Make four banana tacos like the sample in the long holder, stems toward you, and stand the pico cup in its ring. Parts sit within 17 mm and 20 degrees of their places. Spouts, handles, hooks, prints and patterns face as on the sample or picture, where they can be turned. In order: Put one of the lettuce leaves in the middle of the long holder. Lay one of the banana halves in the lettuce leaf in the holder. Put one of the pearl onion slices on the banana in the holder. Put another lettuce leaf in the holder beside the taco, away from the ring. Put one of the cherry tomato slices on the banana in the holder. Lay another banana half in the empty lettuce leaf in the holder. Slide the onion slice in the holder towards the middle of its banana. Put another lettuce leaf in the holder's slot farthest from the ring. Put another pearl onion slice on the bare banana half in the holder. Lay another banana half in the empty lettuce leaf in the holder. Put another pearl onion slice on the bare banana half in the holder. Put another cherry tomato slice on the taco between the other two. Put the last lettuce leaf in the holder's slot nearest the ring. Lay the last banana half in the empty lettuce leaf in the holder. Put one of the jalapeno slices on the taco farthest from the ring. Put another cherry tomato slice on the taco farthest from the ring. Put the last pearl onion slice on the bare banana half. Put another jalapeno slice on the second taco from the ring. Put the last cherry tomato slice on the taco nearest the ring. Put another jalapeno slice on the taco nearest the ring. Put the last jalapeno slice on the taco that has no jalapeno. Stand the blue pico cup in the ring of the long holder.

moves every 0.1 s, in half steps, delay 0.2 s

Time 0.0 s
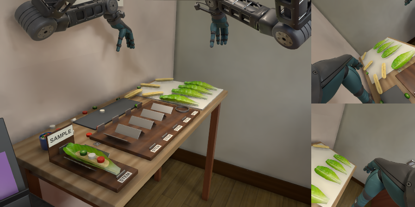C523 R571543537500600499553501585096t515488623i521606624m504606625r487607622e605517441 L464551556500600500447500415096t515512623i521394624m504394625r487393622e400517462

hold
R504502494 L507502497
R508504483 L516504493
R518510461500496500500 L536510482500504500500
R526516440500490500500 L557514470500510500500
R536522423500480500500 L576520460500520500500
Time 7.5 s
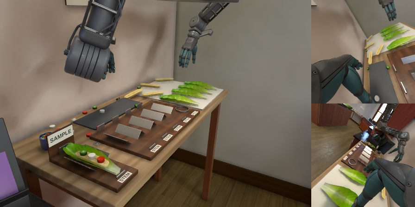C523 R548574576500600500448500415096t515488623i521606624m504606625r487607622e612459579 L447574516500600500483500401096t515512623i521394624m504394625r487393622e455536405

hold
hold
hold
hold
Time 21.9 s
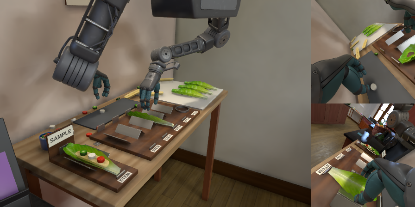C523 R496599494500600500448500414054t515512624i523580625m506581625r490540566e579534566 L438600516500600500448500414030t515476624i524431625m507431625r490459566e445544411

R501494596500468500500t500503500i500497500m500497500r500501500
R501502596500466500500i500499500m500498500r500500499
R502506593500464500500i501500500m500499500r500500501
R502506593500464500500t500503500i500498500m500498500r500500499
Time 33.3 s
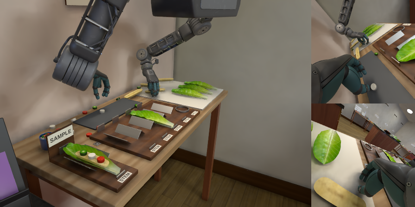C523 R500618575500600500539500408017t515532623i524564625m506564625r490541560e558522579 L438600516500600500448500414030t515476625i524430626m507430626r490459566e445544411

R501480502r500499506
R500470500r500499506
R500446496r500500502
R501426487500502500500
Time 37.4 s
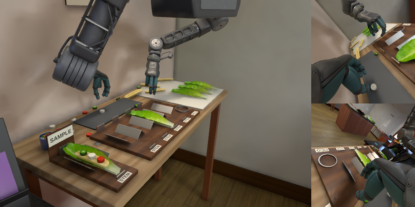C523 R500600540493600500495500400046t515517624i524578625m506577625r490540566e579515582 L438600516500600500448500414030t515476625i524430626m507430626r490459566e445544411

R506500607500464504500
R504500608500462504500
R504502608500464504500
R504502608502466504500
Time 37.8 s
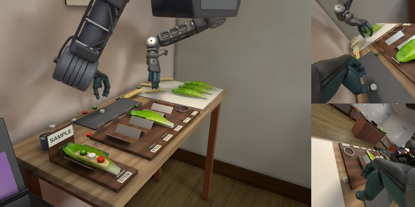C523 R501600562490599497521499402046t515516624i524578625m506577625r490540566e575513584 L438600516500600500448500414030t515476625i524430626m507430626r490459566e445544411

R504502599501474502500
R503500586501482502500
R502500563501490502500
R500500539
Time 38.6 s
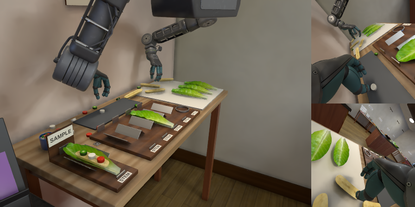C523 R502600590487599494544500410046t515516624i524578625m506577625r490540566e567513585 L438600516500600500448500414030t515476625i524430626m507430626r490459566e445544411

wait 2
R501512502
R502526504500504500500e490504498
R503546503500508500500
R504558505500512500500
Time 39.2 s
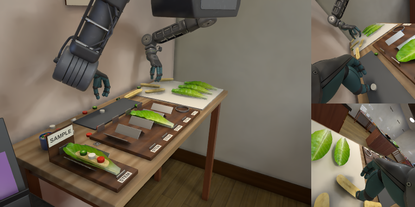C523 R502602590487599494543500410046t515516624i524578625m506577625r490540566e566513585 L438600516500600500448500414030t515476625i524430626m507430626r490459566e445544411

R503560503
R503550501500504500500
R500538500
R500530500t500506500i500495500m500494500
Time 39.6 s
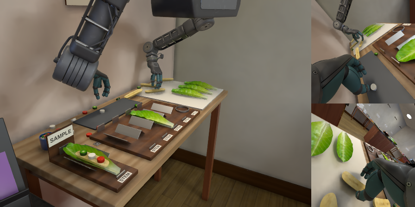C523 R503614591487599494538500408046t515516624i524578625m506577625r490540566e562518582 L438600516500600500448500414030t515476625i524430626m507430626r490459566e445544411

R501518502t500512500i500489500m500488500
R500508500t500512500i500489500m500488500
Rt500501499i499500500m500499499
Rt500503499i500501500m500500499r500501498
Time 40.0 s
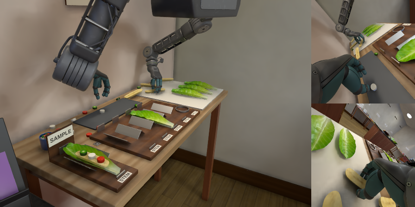C523 R503618591487599494538500408029t515525625i524570625m506569626r490540566e559520581 L438600516500600500448500414030t515476625i524430626m507430626r490459566e445544411

Ri500502500r500500497
R500502500t500505499i500499500m500497499
Rr500500497
Rm500496499r500500497
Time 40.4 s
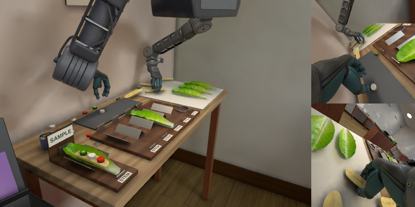C523 R503618591487599494538500408029t515526624i523570625m507570625r490540564e559520581 L438600516500600500448500414030t515476625i524430626m507430626r490459566e445544411

Rt500503500
Rr500501498
R500498500r500501498
R500492500t500504499i500498500
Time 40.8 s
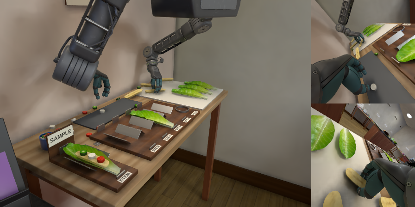C523 R503618591487599494538500408028t515526624i523569625m507569625r490540561e559520581 L438600516500600500448500414030t515476625i524430626m507430626r490459566e445544411

R500480500
R500468500
R498444496
R499426487
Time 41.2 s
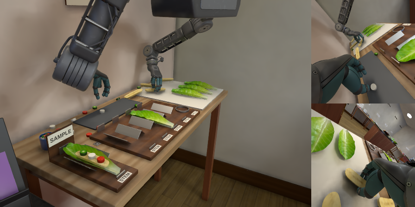C523 R503615591487599495538500408028t515526624i523569625m507569625r490541559e562518582 L438600516500600500448500414030t515476625i524430626m507430626r490459566e445544411

R499426459500504500500e548464520
R498444426500510500500e550470513
R497468400497520499500
R495488391497528499500
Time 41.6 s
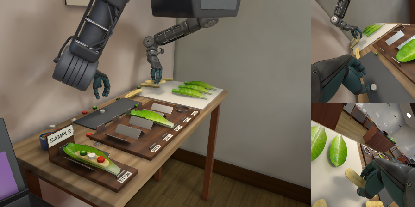C523 R502601583487599496535501406028t515526624i523569625m507569625r490541559e571512585 L438600516500600500448500414030t515476625i524430626m507430626r490459566e445544411

R496498388498532501500
R496500388498532501500
R497500390498534501500
R495500391498534501500
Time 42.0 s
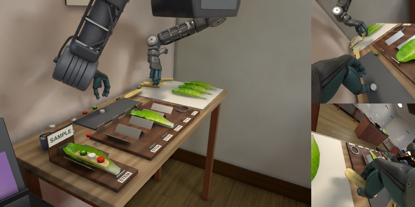C523 R501599560486599498515500401028t515526624i523569625m507569625r490541559e579512584 L438600516500600500448500414030t515476625i524430626m507430626r490459566e445544411

R494500389498534501500
R494500389498534501500e511512491
R494498389500534500500
R495498391500534500500
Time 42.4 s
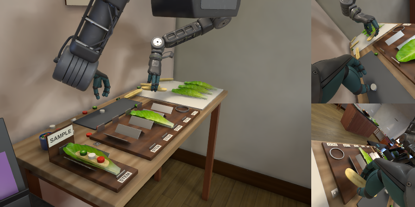C523 R500600538486599502490500400028t515526624i523569625m507569625r490541559e583514581 L438600516500600500448500414030t515476625i524430626m507430626r490459566e445544411

R495498391498534501500
R494500389498534501500
R495500391500534500500
R495498391500532500500
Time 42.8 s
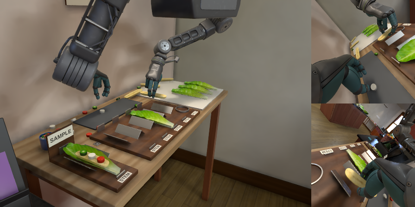C523 R499600515487599505467500406028t515526624i523569625m507569625r490541559e584521577 L438600516500600500448500414030t515476625i524430626m507430626r490459566e445544411

R495498399498526501500
R493498411498520501500
R496498436
R499500459
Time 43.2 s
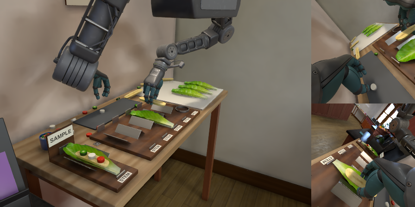C523 R498599494488599507449500414028t515526624i523569625m507569625r490541559e584533565 L438600516500600500448500414030t515476625i524430626m507430626r490459566e445544411

R499500483
hold
hold
R501500502
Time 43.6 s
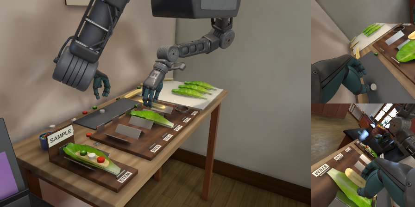C523 R497599488488599507448500414028t515526624i523569625m507569625r490541559e583537561 L438600516500600500448500414030t515476625i524430626m507430626r490459566e445544411

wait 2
L500512500
L500528500
L500552500
L498568501
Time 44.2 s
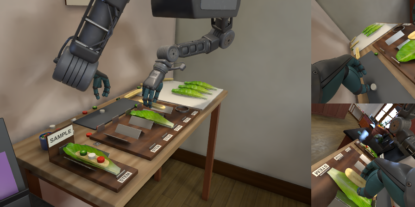C523 R497599488488599507448500414028t515526624i523569625m507569625r490541559e583536561 L438602516500600500448500414030t515476625i524430626m507430626r490459566e445544411

L497566499
L499554498
L500540500
L500532500
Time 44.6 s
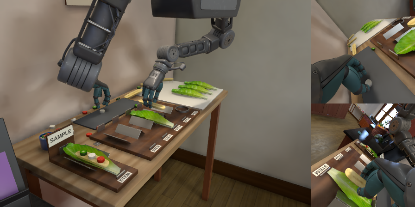C523 R497599488488599507448500414028t515526624i523569625m507569625r490541559e583536561 L438614516500600500448500414030t515476625i524430626m507430626r490459566e447546414

L500518500
hold
hold
Lt498499500
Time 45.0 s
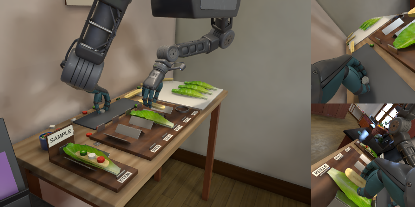C523 R497599489488599507448500414028t515526624i523569625m507569625r490541559e583536561 L438618516500600500448500414031t516476625i524430626m506431625r490459566e448546415

hold
Li499501500
Lt498499500
hold
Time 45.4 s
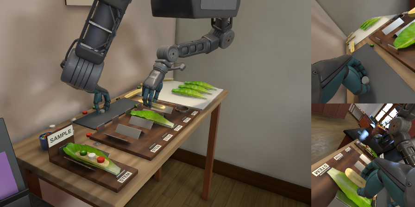C523 R497599488488599507448500414028t515526624i523569625m507569625r490541559e583536561 L438618516500600500448500414031t516476624i524430626m506431625r490459566e448546415

L502512495t498499500
R502508499500502500500 L502506495
R502518499 L502496495t499497500i500503500m500503500
R501534497500504500500 Lt500495500i501505500m500505500
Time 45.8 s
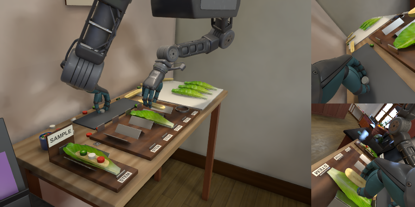C523 R497599489488599507448500414028t515526624i523569625m507569625r490541559e583537561 L438618516500600500448500414030t515476624i523431626m506431625r490459566e448546415

R499548498500504500500 L500502500t501495500i501505500m500505500
R499550498500504500500 Lt501495500i500506500m500505500
R499540498 L500502500t500496500i500506500m500505500
R500528500 Lt500495500i500506500m500505500
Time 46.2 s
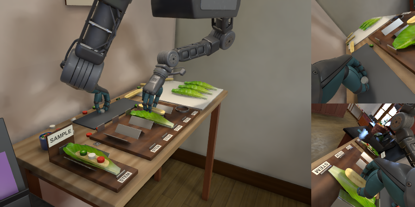C523 R497608488488599507446500416028t515526624i523569625m507569625r490541559e583538558 L438618516500600500448500414021t515472625i524436626m506435625r490459566e448546415

R501524502m500498500r500501500 Lt500498499i500501499m500501499
R500516500t500502500i500499500m500499500 Lt500494498i499502499m500502499r500500499
R499508498t500499500i500501500m500501500r500499500 Lt501493498r500500497
R500504500t500497500i500503500m500503500r500499500 Li499503499m500503499
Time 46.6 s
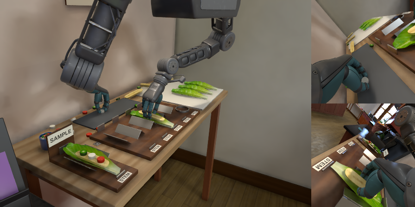C523 R497614488488599507446500416028t515526624i523569625m507569625r490542559e583539557 L438618516500600500448500414017t515471625i524439626m506438626r490459566e448546415

Rt500496500i500506500m500505500 Lr500500497
L502500499r500500497
Rm500505500 L502496499
R499500498i500506501 L500486500
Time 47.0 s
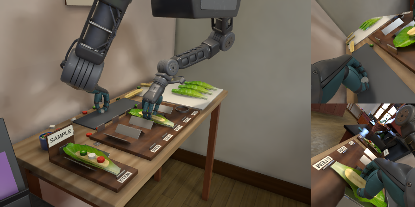C523 R497614488488599507446499416031t515523624i523569624m507570625r490541559e583539557 L438618516500600500448500414017t515470624i524439625m507438625r490459563e448546415

R499494498t500497500i501506501m500504501 L499476498r500499498
R499486498i501506501m500504501 L499456498t500495499
R500478500t500498500i501507501m500504501 L505434496r500499499
R504458509t500486500i500517500m500513500r500500503 L526428489
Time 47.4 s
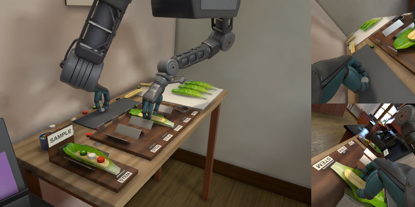C523 R497613488488599507446500416037t515521624i523573625m507574625r490541559e583539557 L438615516500600500448500414016t515470624i524439625m507438625r490459560e447546413

R511438519t500480500i500519500m500519500r500499505 L555436476i500502500r500500501
R528442542t500482500i500514500r500499506 L580460464
R541460567499500498500t500489500i500506500 L591484459t501494499e538504448
R549480585498500496500 L595498458i500503499e545506449
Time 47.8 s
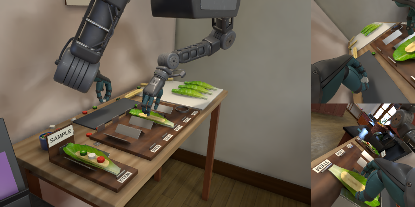C523 R499603491488599507446500416069t515506624i524591625m507589626r490540563e587534562 L445601512500600500448500414017t515470624i524439626m507438625r490458560e448545404

R552494593498500495500 L598500459r500500499
R552502593498498495500r500500501 L596500455
R552502593498498496500 L596500455i499503499
R552502593498500496500 L597500457
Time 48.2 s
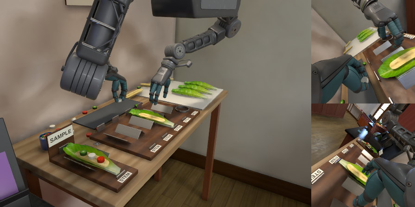C523 R509600508491599506446500416080t515499624i524594625m507594625r490540565e595517574 L465600503500600500448500414016t515470625i524439625m507438625r490458560e457546394

R554502592498500495500 L597500457
R552502593498498495500 L591500459i499502499
R552502593496498495500 L583500461t501495499
R551502591 L562500472r500500501
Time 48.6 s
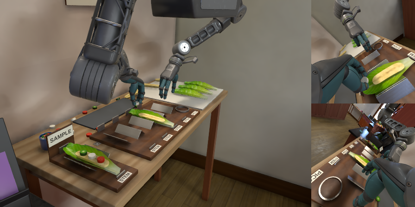C523 R520600527493600505446500416080t515499624i524594625m507594625r490540566e602500580 L485600494500600500448500414016t515470625i524439625m507438625r490458559e466545385

R552502593498500496500 L540500482e530498484
R552502593498500495500 L520500491
R554500592498498495500
R551500591498498495500
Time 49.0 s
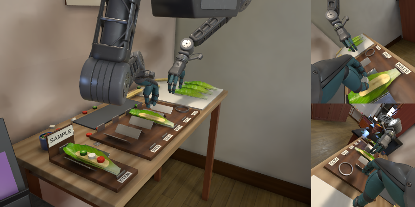C523 R531600547496600503447500415080t515499624i524594625m507594625r490540566e607489581 L497600489500600500448500414017t515470625i523439625m507438625r490458560e472544381

R551502591
R549502585498500496500
R546502578
R534500562
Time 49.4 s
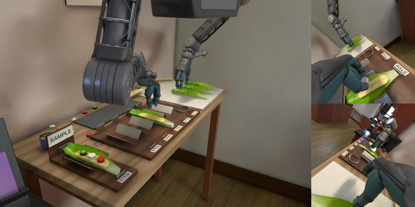C523 R542600565499600501447500415080t515499624i524594625m507594625r490540566e609483580 L497600489500600500448500415017t515470625i523439625m507438625r490458560e472544381

R522500540
R511500519
R505502506
hold
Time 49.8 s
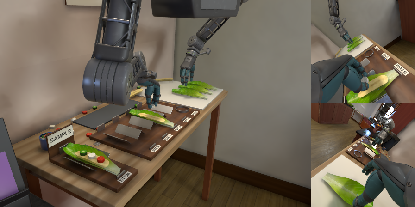C523 R549600577500600500447500415080t515499624i524594625m507594625r490540566e610481580 L497600489500600500448500415017t515470625i523439625m507438625r490458560e472544381

hold
hold
R500512500 L499514498
R501526502 L498526496
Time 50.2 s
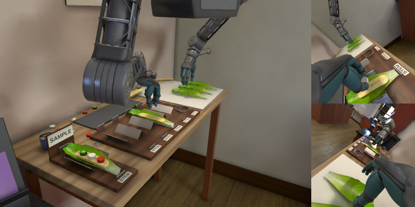C523 R549600577500600501447500415080t515499624i524594625m507594625r490540566e610481580 L497600489500600500448500415017t515470625i523439625m507438625r490458560e472544381

R501548502 L498536495
R502562504 L498536496
R501562502 L498532496
R501552502 L499526498t500496499i500501500m500502499
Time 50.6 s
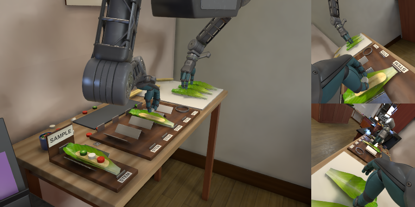C523 R550609577500600500448500415080t515499624i524594625m507594625r490540566e607489581 L497606488500600500448500415017t515470625i523439625m507438625r490458560e472544381

R500540500500500500500 L500516500t500499500m500501500
R500530500t500507500i500495500m500494500 L500508500t500501500i500499500m500499500
R500516500t500513500i500488500m500488500 Lt500503500i500497500m500497500
R501508502m500488500 Lt500505500i500495500m500495500
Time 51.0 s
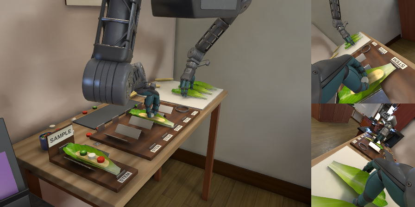C523 R550618577500600500447500415078t515500624i524593626m507593625r490540566e605496580 L497610488500600500448500415018t515471625i524438625m507437626r490458560e472544381

Rt500512500i500489500m500488500 Lt500506500i500493500m500493500r500501503
Rt500512500i500488500m500488500 Lt500503500i500495500m500495500r500501504
Rt500511500m500495500 L499496498m500498500r500501504
Rt500509500i500495500m500495500 L500490500r500500503
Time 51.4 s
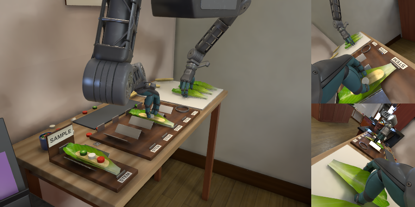C523 R550618578500600500447500415054t515511624i524581626m507579625r490540566e604496580 L497610488500600500448500415030t515476625i524432625m507431626r490459562e472544381

Rt500501500i499500500m499500500r500500499 L499480498r500500502
Rt500502500i499499500m500498500r500500497 L495472498
L475462494
Rt501505500i500496500m500496500r500500497 L452454491501496502500
